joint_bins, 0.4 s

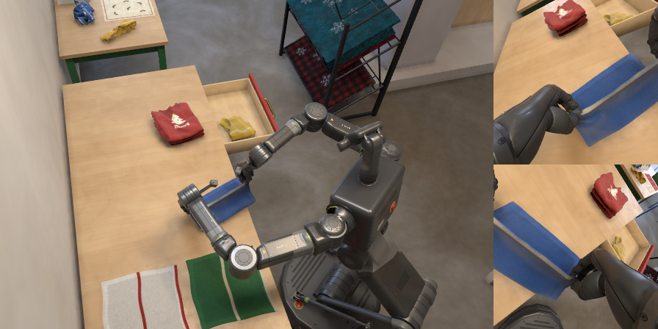R joints 108 -5 -92 78 77 -90 95, 491 131 861, -27 6 -96, 94 -19 -28, 0, tips 16 44 122, 22 56 125, 4 53 124, -13 51 122, -27 53 110. L joints 97 62 -81 80 100 -74 -2, 557 359 857, -31 -10 -95, -89 39 25, 0, tips 15 -46 121, 20 -59 125, 4 -58 124, -12 -54 122, -28 -55 109. Torso joints 172. Base. Camera -104 1069 2383, 33 -52 -78, -80 -60 6

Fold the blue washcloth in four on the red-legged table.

119 128 127 106 128 135 106 0 128 128 128 128 128 128 128 128 128 128 128 128 128 128 128 126 108 125 102 125 123 122 0 128 128 128 128 128 128 128 128 128 128 128 128 128 128 128 128 128 128 128
